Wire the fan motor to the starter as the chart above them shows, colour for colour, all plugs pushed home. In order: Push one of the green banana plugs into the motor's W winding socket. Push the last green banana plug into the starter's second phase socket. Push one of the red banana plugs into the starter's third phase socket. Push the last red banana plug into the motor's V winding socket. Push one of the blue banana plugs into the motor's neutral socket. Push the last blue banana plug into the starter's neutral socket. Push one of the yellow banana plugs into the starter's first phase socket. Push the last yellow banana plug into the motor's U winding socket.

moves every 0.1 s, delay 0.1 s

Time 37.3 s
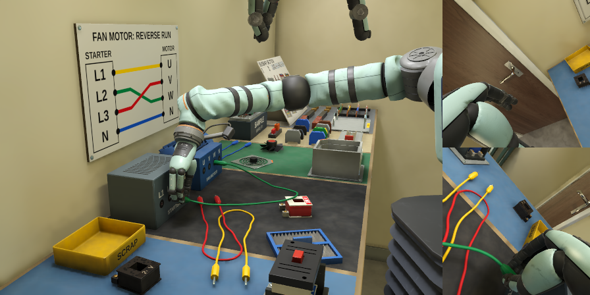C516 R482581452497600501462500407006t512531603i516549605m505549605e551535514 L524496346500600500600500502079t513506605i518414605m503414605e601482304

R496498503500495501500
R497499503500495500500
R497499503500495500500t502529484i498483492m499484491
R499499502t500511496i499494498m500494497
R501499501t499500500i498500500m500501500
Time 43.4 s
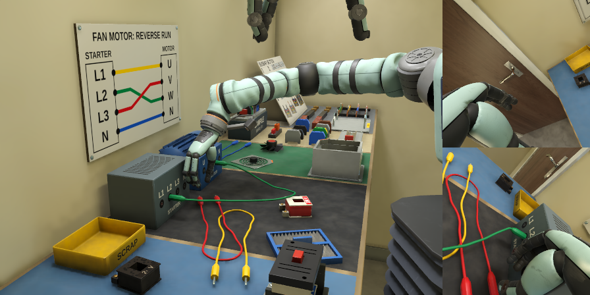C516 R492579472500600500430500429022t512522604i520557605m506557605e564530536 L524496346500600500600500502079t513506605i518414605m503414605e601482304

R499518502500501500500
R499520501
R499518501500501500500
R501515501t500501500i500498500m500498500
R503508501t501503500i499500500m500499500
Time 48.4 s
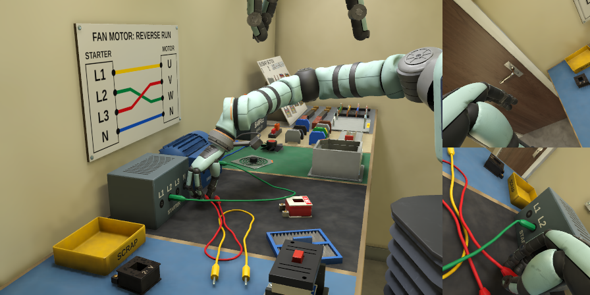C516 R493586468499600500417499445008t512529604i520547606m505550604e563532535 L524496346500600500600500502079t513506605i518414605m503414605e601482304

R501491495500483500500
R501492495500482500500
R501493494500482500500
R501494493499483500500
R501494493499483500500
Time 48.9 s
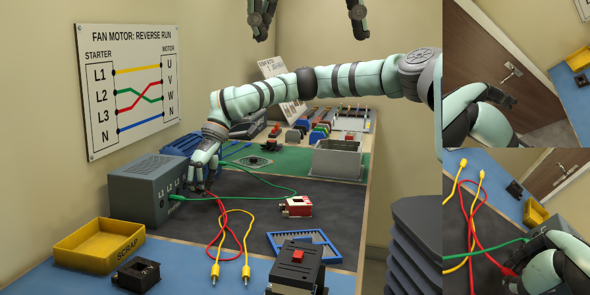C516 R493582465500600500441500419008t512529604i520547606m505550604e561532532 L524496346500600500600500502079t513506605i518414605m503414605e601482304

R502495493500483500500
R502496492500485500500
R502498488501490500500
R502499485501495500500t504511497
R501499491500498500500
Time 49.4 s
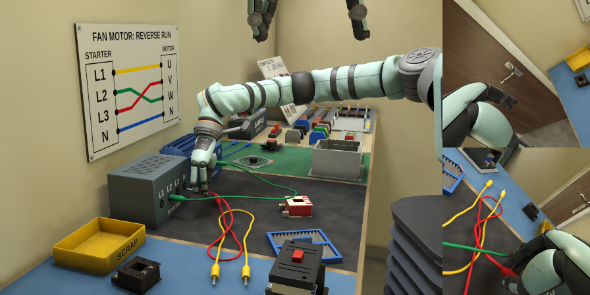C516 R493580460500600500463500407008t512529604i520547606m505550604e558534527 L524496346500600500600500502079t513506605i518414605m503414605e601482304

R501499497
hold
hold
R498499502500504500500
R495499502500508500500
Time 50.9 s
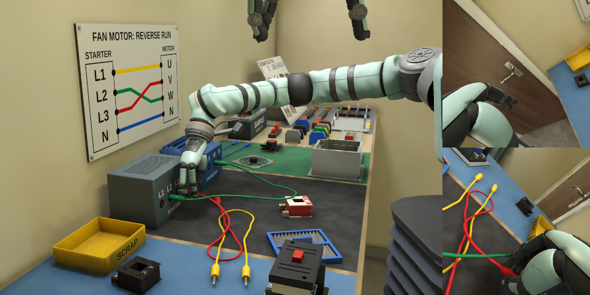C516 R488581459500600499457500410008t513529604i520548606m505550604e555534523 L524496346500600500600500502079t513506605i518414605m503414605e601482304

hold
hold
hold
R503499500
R507499499
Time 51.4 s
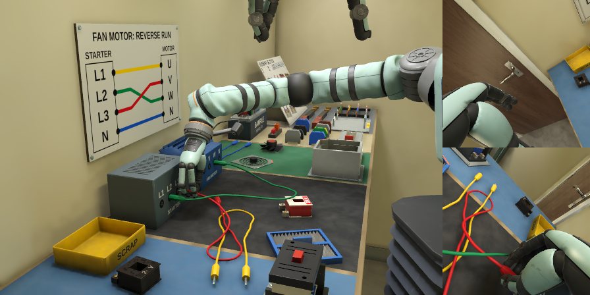C516 R488581459500600500457500410008t514529604i521548605m505550604e555534523 L524496346500600500600500502079t513506605i518414605m503414605e601482304

R507499499
R504498500
hold
hold
R500498500501499502500
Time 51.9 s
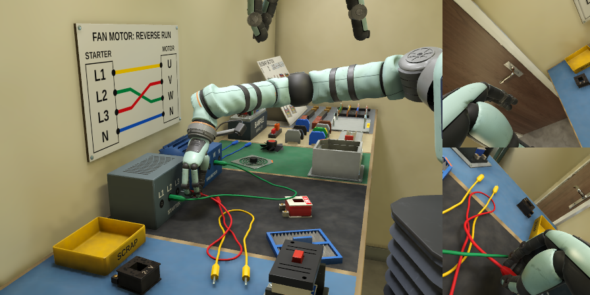C516 R489581459500600500457500410008t513529604i521547605m505550604e556534525 L524496346500600500600500502079t513506605i518414605m503414605e601482304

R500498500501499503500
R499498500500499502500
R498498501
R498498502
R498498501
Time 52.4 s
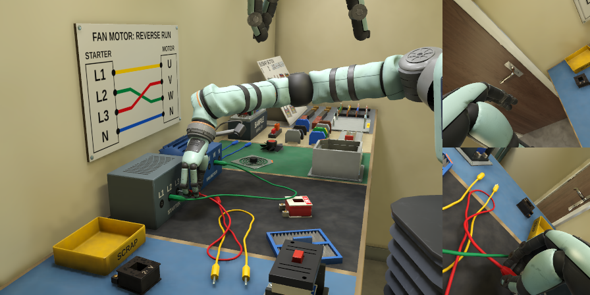C516 R488581459497600500459499409008t513529604i521547605m505550604e556534524 L524496346500600500600500502079t513506605i518414605m503414605e601482304

R498498501
R499498502
R500498501
hold
hold
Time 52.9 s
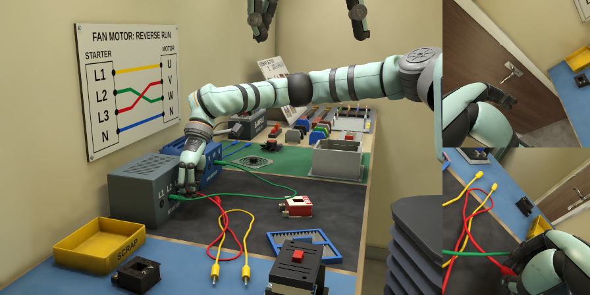C516 R487581460498600500459499409008t513529604i521547605m505550604e555535524 L524496346500600500600500502079t513506605i518414605m503414605e601482304

R500499502t503516494i496488496m500496498
R499499502t504528486i495482492m500490495
R497499502t506537476i494476487m499484491
R496499503
R495499503500497501500t506537477i493474486
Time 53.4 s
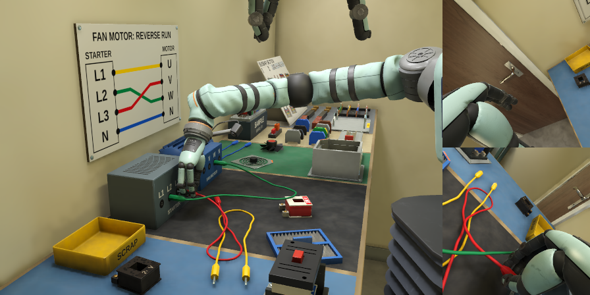C516 R486581460498600500459499409006t513530603i521548606m506549604e555535523 L524496346500600500600500502079t513506605i518414605m503414605e601482304

R495499503500494501500
R496499503500494500500
R497499503500495500500t504529485i494480490m497488494
R499499502t500511496i498493497m499496498e497497496
R501499501t499500500i499500500m500501500
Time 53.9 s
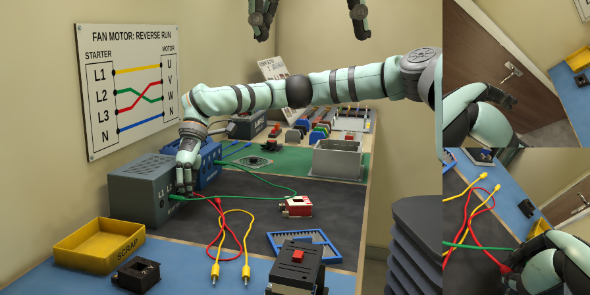C516 R485581461497600500466499406005t515530604i522548606m508549603e554536521 L524496346500600500600500502079t513506605i518414605m503414605e601482304

R502499500t499499500i499501500m501501500
R503499500500499500500t499499500i499501500m500502500
R505499500500492500500t499498499i500502499
R507499499500485499500t499498499i500503499m500503500
R509500498500483499500
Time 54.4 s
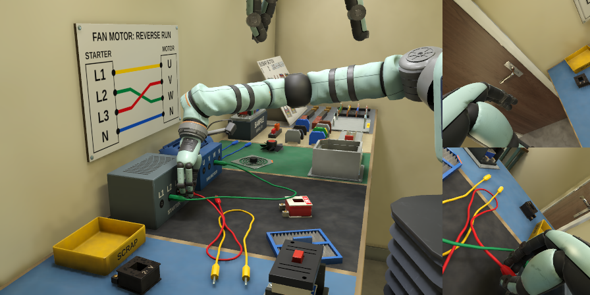C516 R485581461497600500472499404011t514528604i521551606m508551604e554535521 L523496346500600500600500502079t513506605i518414605m503414605e601482304

R509500497500482499500t499500501i499495499m498499501
R506499498500482499500t499502502i499494500
R503498500500484499500m498497501
R502498501500490499500t500504500i499494500m499496501
R501499501t500501499i499493499m500496500
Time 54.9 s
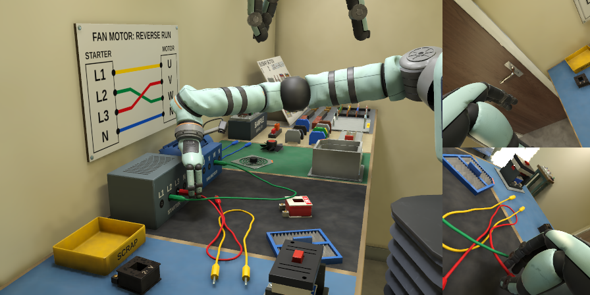C516 R488581459499600499504499400010t513527605i521548606m506551605e551536514 L524496346500600500600500502079t513506605i518414605m503414605e601482304

R500499501i499492499m500495500
R500499502501500500500i499497499m500495500
R499499502m500495500
R498499502t499501500i499497499m500499500
R497499503t501517495i497487496m499493496
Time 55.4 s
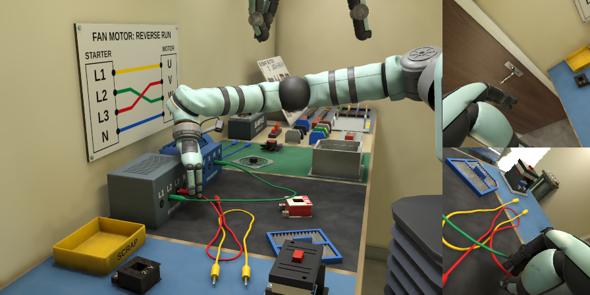C516 R488581459500600500508500400007t514527604i521547607m506545606e550536512 L524496346500600500600500502079t513506605i518414605m503414605e601482304

R496499504t503532485i494479491m498485491
R495499504t505540475i491473486m497479486
R494499504m497478485
R493499505
R493499505t503535476i490475486m497477485
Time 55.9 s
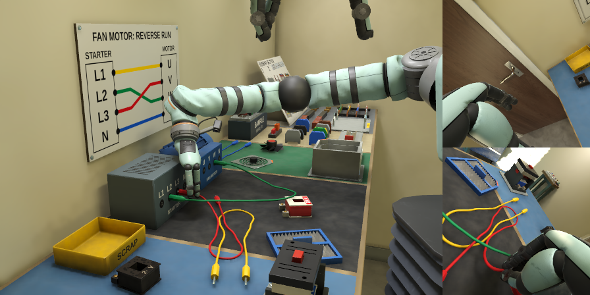C516 R487581460500600500508500400000t517534603i522544606m506547606e549536509 L524496346500600500600500502079t513506605i518414605m503414605e601482304

R493499505t502535476m497476484
R493499505
R493499505
hold
hold
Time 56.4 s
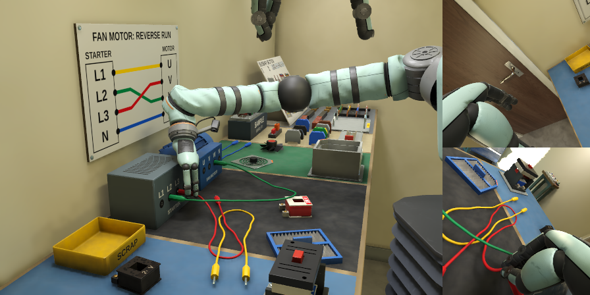C516 R486581460501600500508499400000t519536602i523545606m506547607e548535508 L524496346500600500600500502079t513506605i518414605m503414605e600482304

hold
R493499505
R492499505
R492499505
hold
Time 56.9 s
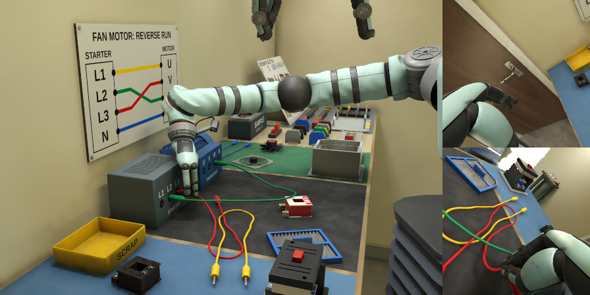C516 R486581460501600500508499400000t520537602i523546607m505547607e548535507 L525496346500600500600500502079t513506605i518414605m503414605e600482304

Rt499533477m497474484
hold
hold
hold
Ri487473485m497474482
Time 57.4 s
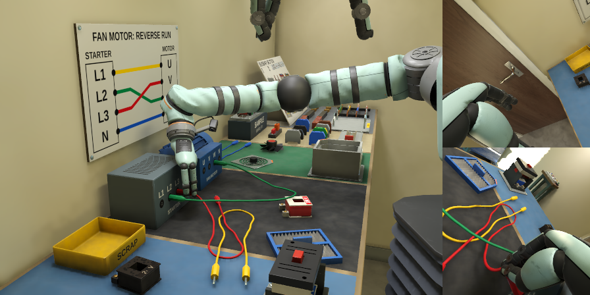C516 R485581461501600499508499400000t521538602i523546607m506547608e548535507 L524496346500600500600500502079t513506605i518414605m503414605e600482304

hold
R494500504
hold
R493500505
hold
hold
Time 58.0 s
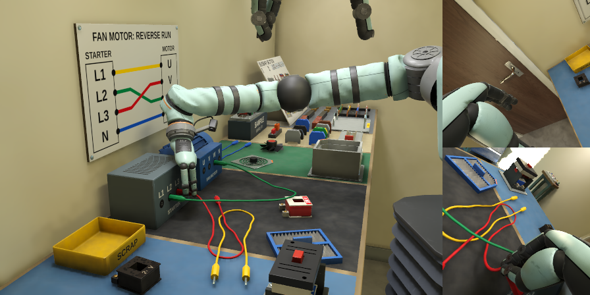C516 R485581461501600500509499400000t521538602i524546607m506547608e548535506 L524496346500600500600500502079t513506605i518414605m503414605e600482304

hold
R496500503t500531479i488476488m497475484
R499501502t497520489i492483492m498484489
R501501501t493499500i496497497m500499496
R502500500t492495502i498501499m499498497
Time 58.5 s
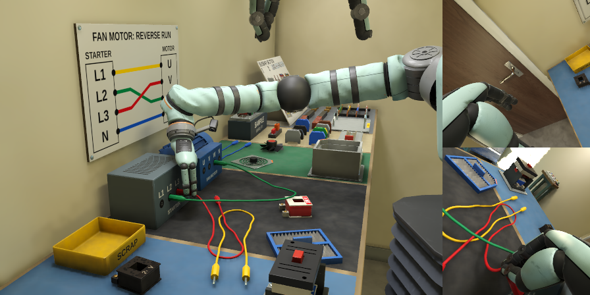C516 R485581461500600500508500400000t520538602i522547607m506549607e548535508 L524496346500600500600500502079t513506605i518414605m503414605e600482304

R502494500t492488503i499506499m499503498
R501486500t491483502i497509498m499509498
R501477500t492484501i497508497m500509498
R503473500t497492500i498505499m500506500
R503477500t501500500i500501501m500501501
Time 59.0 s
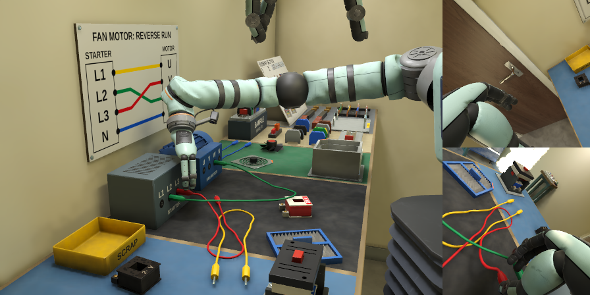C516 R485573461500600500508500400027t510519605i519558604m505558604e548532511 L523496346500600500600500502079t513506605i518414605m503414605e601482304

R503483500
R502490500
Rm500499500
Rt501501500
Ri500499500
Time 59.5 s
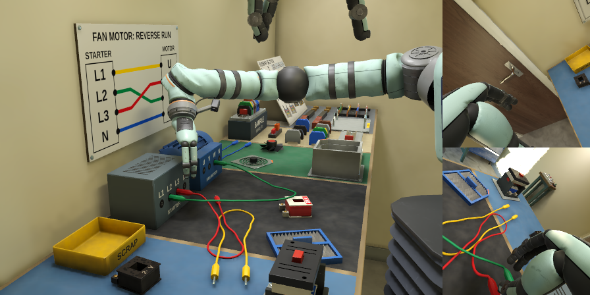C516 R486569460500600500508500400023t512521605i520557605m505557605e548530511 L524496346500600500600500502079t513506604i518414605m503414605e601482304

R502499502
R507502507
R512504512500501500500
R513505513500507500500e511502524
R513505513499515500500
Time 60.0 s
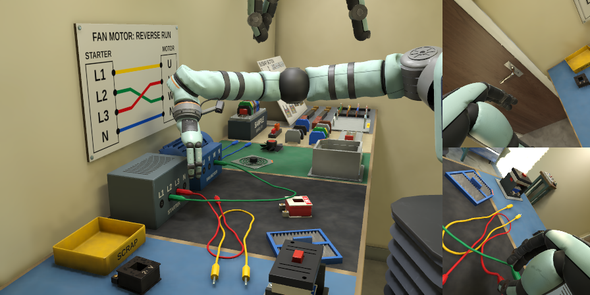C516 R489571463500600500505500400022t513522605i520556605m505557605e550531515 L524496346500600500600500502079t513506605i518414605m503414605e601482304

R511504511499522500500
R508502507500527500500
R506502506500529500500
R506502506499529500500
R506502506499529500500
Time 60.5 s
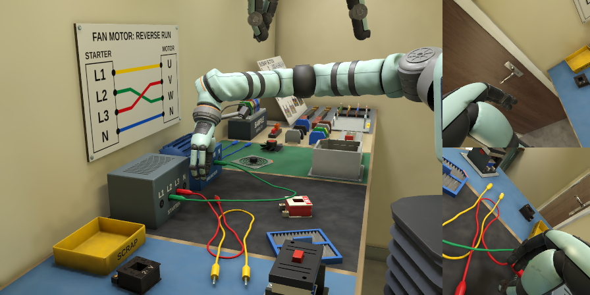C516 R493574468500600500459500409022t513522605i520556605m505557605e560530531 L524496346500600500600500502079t513506605i518414605m503414605e601482304

R506502506500529500500
R507502505500530500500
R506502505500530500500
R506502506500529500500
R506502506500529500500
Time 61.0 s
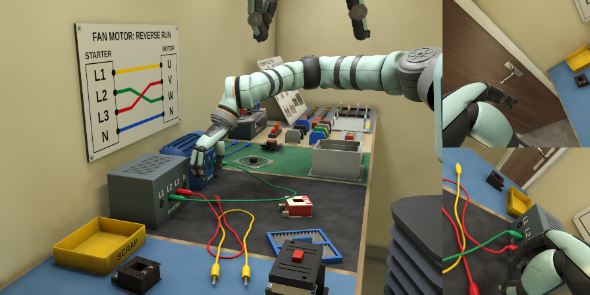C516 R496575471499600500417500445022t513522605i520556605m505557605e565525538 L524496346500600500600500502079t513506605i518414605m503414605e601482304

R506502506500527500500
R506503505500523500500
R507504507500516500500
R509505509500509500500
R507503506
